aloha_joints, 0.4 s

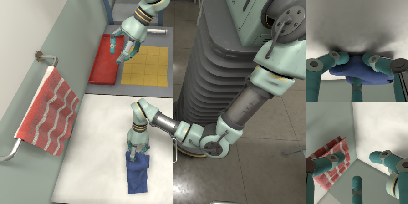R joints 106 9 -117 117 -155 68 140, 507 79 1100, 58 34 -74, -77 54 -34, 47, tips 0 -31 147, 27 16 147, -27 16 147. L joints 19 29 -34 90 42 -121 83, 456 383 800, 15 54 -83, -95 -16 -28, 28, tips 0 19 147, 19 -12 147, -21 -12 147. Torso joints 500. Base. Camera 371 530 1556, 1 -48 -88, -100 -1 -1
[0.324, 0.506, -0.601, 1.573, 0.739, -2.116, 1.449, 0.20, 0.000, 0.019, 0.147, 0.019, -0.012, 0.147, -0.021, -0.012, 0.147, 1.843, 0.158, -2.048, 2.049, -2.705, 1.191, 2.438, 0.33, 0.000, -0.031, 0.147, 0.027, 0.016, 0.147, -0.027, 0.016, 0.147, 0.500, 0.000, 0.000, 0.000]

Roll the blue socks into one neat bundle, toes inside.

[0.326, 0.512, -0.618, 1.553, 0.709, -2.088, 1.447, 0.04, 0.000, 0.012, 0.146, 0.014, -0.008, 0.146, -0.015, -0.009, 0.146, 1.843, 0.158, -2.048, 2.048, -2.703, 1.190, 2.438, 0.33, 0.000, -0.031, 0.147, 0.027, 0.015, 0.147, -0.028, 0.015, 0.147, 0.499, 0.000, 0.000, 0.000]
